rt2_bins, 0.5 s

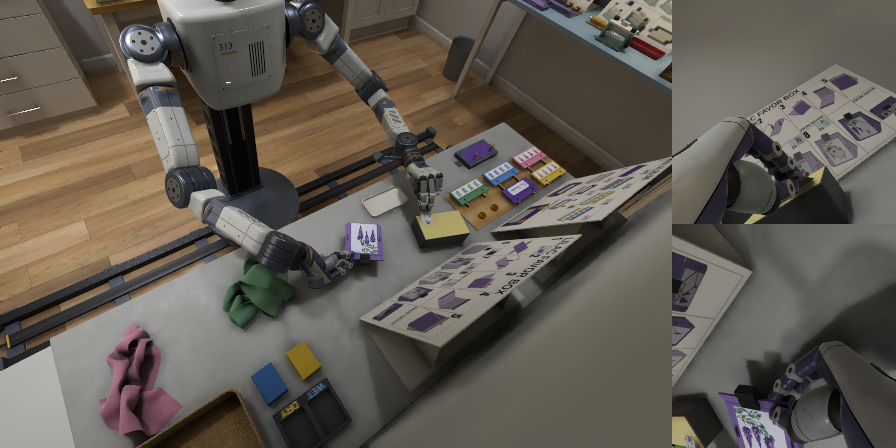R 696 -7 48, -1 98 -17, 28 -16 -95, 0, tips 15 38 124, 23 51 125, 6 52 125, -10 43 56, -22 42 51. L 682 262 74, 80 -30 -53, -50 18 -85, 0, tips 15 -40 124, 24 -51 126, 7 -51 125, -10 -42 56, -22 -42 51. Base. Camera 964 -326 802, -41 38 -83, 55 83 11

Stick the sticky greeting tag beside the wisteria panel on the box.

0 128 128 128 128 128 128 255 128 128 128 128 128 128 128 128 128 128 128 128 128 128 128 128 106 154 130 132 135 255 128 128 128 128 128 128 128 128 128 128 128 128 128 128 128 128 128 128
